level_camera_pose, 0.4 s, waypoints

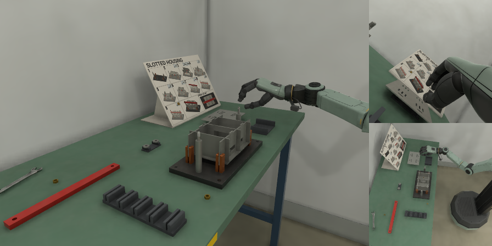R 249 287 1072, -64 64 42, -60 -76 24, 19, tips 19 37 149, 27 75 150, 5 75 150, -16 76 145. Base. Camera 390, -1 33 94, 100 2 0
R562572518436564542440424524019t500500500i500500500m500500500r500500500 B500500500

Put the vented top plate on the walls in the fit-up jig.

R562576518436564542440424524019
